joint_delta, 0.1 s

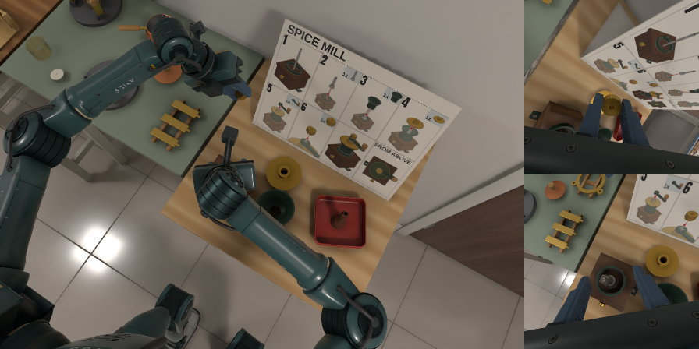R joints 74 8 -69 97 -127 87 44, 489 94 203, 43 32 -84, 60 -80 0, 59. L joints 83 31 -66 66 -93 77 57, 644 158 221, 30 -41 -86, 36 -79 50, 25. Torso joints 418. Base. Camera 304 -106 927, 27 17 -95, 52 -86 0

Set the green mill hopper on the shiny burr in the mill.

R489585533555550496428540 L501500500500500501501491 B500500500
